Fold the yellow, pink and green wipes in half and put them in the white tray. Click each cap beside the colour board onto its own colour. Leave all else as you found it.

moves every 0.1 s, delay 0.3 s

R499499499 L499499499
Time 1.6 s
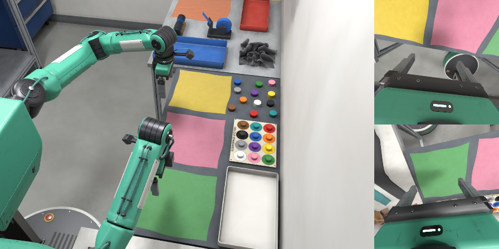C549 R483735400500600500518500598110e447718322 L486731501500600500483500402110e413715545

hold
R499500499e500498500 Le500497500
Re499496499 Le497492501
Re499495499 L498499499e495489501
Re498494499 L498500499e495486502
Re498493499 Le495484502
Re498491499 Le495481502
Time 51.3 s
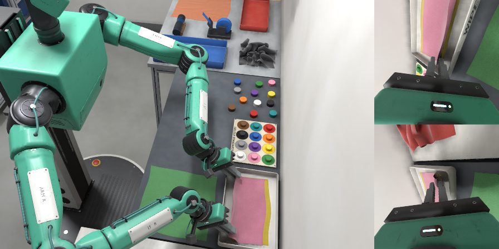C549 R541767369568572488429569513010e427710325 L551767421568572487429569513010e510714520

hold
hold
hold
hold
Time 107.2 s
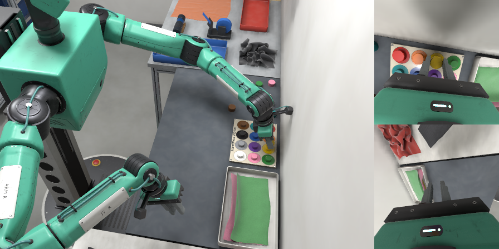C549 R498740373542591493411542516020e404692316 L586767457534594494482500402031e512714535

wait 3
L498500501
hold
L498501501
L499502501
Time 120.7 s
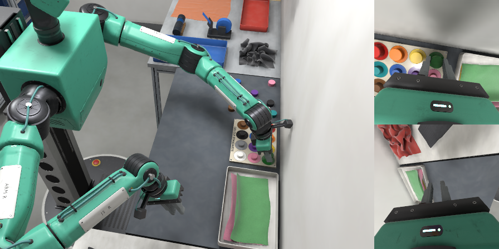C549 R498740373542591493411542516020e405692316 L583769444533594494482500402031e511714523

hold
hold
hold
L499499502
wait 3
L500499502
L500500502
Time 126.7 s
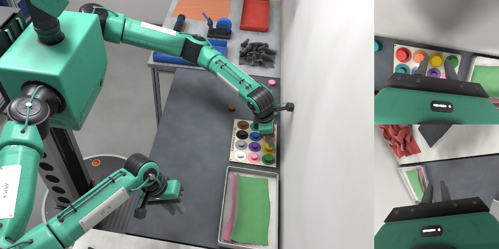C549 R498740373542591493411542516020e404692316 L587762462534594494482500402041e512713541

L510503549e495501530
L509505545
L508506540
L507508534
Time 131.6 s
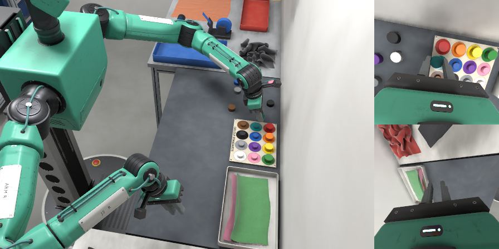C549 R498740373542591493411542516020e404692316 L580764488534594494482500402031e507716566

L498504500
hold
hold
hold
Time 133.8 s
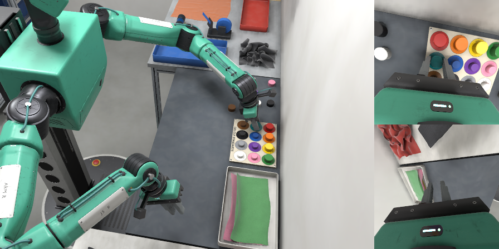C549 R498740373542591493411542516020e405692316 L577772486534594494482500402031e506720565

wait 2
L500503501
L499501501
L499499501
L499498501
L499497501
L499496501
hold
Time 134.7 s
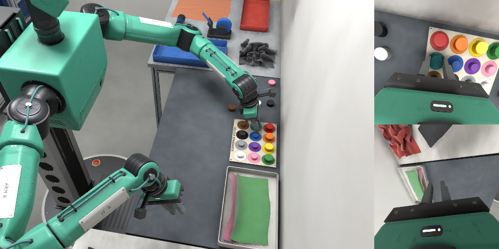C549 R499740373542591493411542516020e405692316 L577772486534594494482500402031e506720565

hold
hold
L500496501500500500510
hold
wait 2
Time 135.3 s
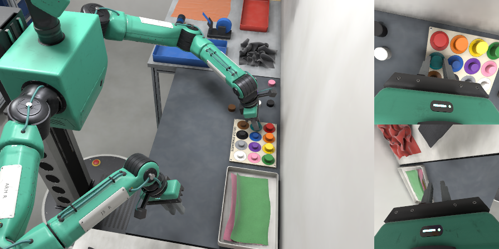C549 R498740373542591493411542516020e404692316 L577772486533594494482500402032e506719565

L499500501
L499499501
L499495501
L499491501
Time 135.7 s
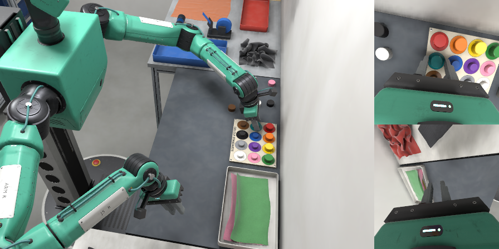C549 R498740373542591493411542516020e404692316 L577771486533594494482500402041e506719565

L499490501
L499491502
L498491504
L498491507
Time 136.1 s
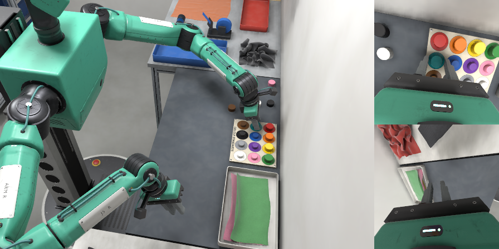C549 R498740373542591493411542516020e404692316 L577769486533594494482500402041e506718565

L497490512
L496490518
L494491525
L493492530e492493526
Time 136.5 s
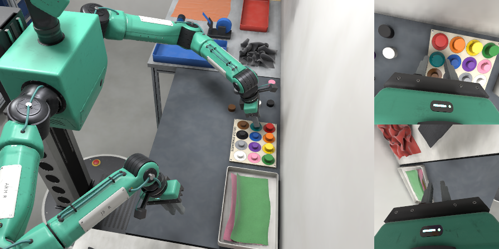C549 R498740373542591493411542516020e404692316 L577765487533594494482500402041e506717568

L492492536
L492493542
L490496547500500500503
L490497550
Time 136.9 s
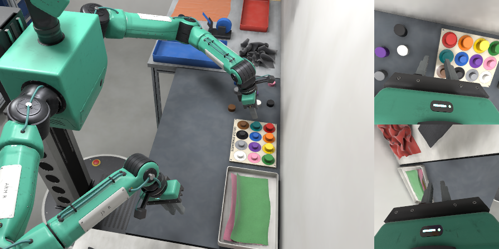C549 R498740373542591493411542516020e404692316 L575762498534594494482500402041e502714579

L490498553
L489501552
L489503551e474491534
L490505548e475490530
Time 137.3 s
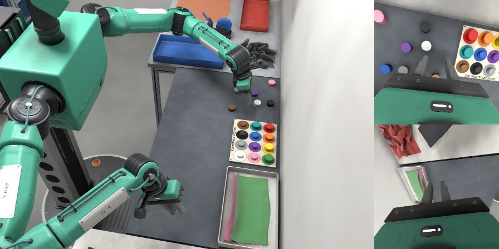C549 R498740373542591493411542516020e404692316 L572760515534594494482500402044e496713591

L491507545
L492508538
L493509533
L495509526
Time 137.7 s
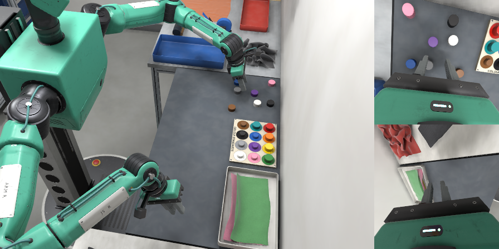C549 R498740373542591493411542516020e404692316 L567762539534594494482500402044e482709609

L495510520
L497510514
L498509509
L498508504
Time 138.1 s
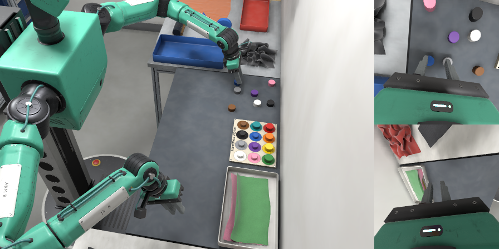C549 R498740373542591493411542516020e404692316 L565765551534594494482500402044e476708614

L498508502
L499509501
L499509500
L499508499
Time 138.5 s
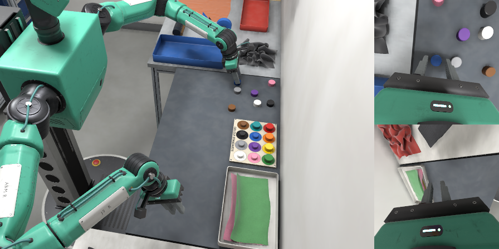C549 R498740373542591493411542516020e405692316 L564769555534594494482501402044e474708616

L499505499
L499502500
hold
L499499500499500500493
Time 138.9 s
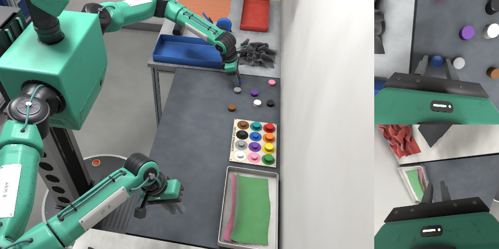C549 R498740373542591493411542516020e405692316 L564773555534594494482501402044e474710616

hold
hold
L500499500500500500493
hold
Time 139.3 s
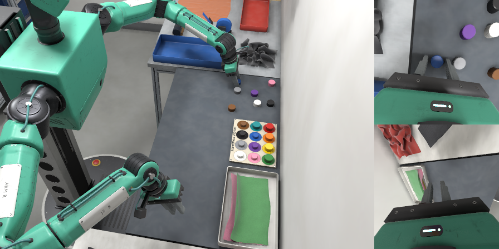C549 R498740373542591493411542516020e405692316 L564774555534594494482500402043e474710615

L499499500500500500493
hold
hold
hold
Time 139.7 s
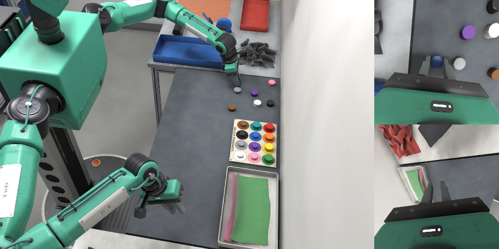C549 R498740373542591493411542516020e405692316 L565774555534594494482500402032e474710615

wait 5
L499499499
hold
hold
hold
L499498500
L499496500
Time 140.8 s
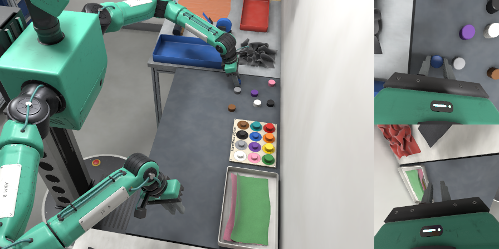C549 R498740373542591493411542516020e405692316 L564774555533594494482500402031e474710615

L499493500
L499491500
L500491500
L500491499
L500491496
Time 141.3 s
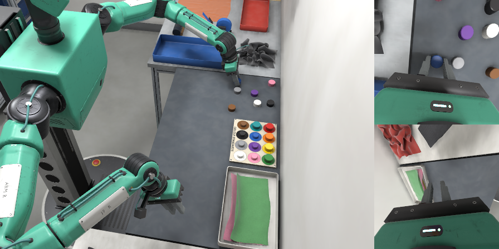C549 R498740373542591493411542516020e405692316 L564772555534594494482500402031e474710616

L500490493
L500489489
L501488485
L502489479e514500489
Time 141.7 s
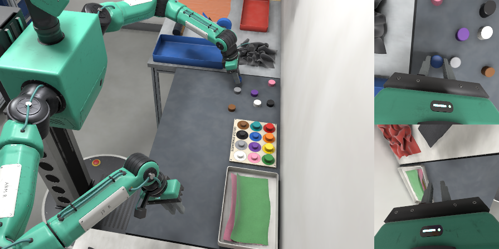C549 R498740373542591493411542516020e405692316 L565769553533594494482500402031e475709615

L502489474
L503490467
L504491463
L505492458
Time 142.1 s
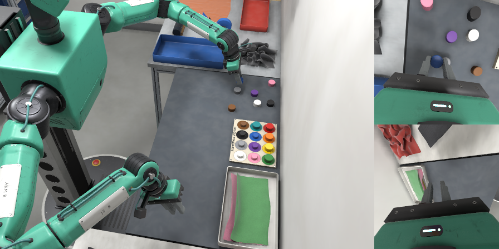C549 R498740373542591493411542516020e405692316 L565765546533594494482500402031e478709613

L505492453
L505494450501500499500e528506465
L506495449e528505462
L506497447e527505459
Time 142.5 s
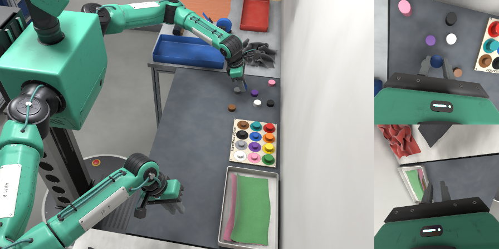C549 R498740373542591493411542516020e405692316 L568761530533594493482500402031e486711604

L506499447
L505501449
L505502452
L505503456
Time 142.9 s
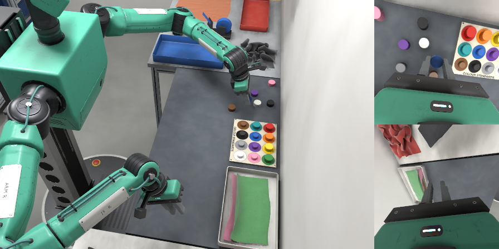C549 R498740373542591493411542516020e405692316 L570760508534594494482501402031e497713589

L504504460
L503505466e510502468
L503506472e508501473
L503506477
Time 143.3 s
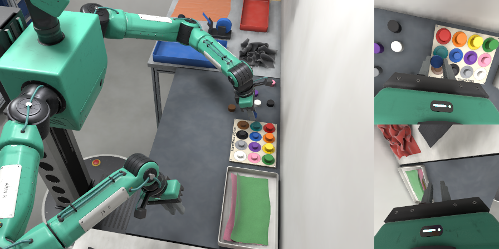C549 R498740373542591493411542516020e404692316 L573762486534594494482501402031e506717568

L502507483
L501507488
L500507492
L499506496
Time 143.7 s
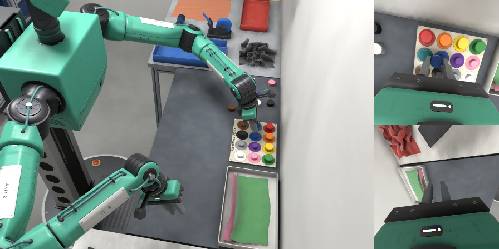C549 R498740373542591493411542516020e404692316 L574765476534594494482500402031e508717560

L499504498
L499502500
hold
hold
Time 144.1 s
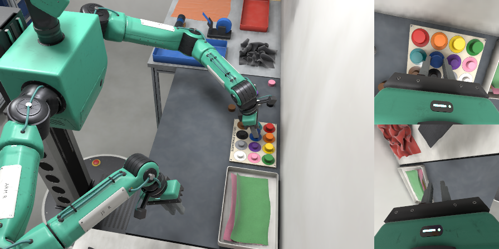C549 R498740373542591493411542516020e404692316 L574768473534594494482500402031e509719556

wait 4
L500499502
hold
hold
hold
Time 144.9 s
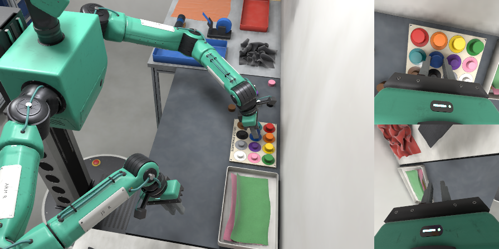C549 R498740373542591493411542516020e404692316 L574769472534594494482500402031e509719555

L500500501
L500501502
hold
L499502501
L499503501
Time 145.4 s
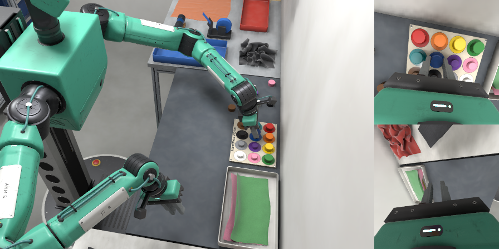C549 R498740373542591493411542516020e404692316 L575769473534594494482500402031e509719555

L499504501
L500504501
L500505501
L500504501
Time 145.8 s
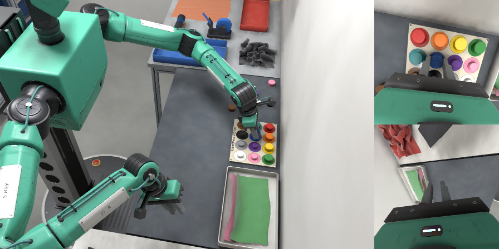C549 R498740373542591493411542516020e404692316 L575770473534594494482500402031e508720555

L499504502
L499504502
L499506502
L500507502
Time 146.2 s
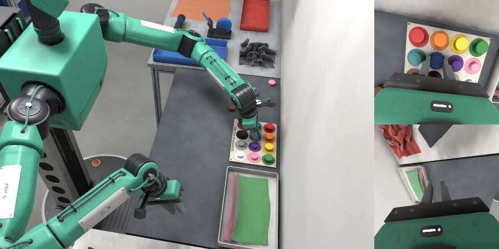C549 R498740373542591493411542516020e404692316 L575772473534594494482500402031e508720555

L500507502
L500507502
hold
hold
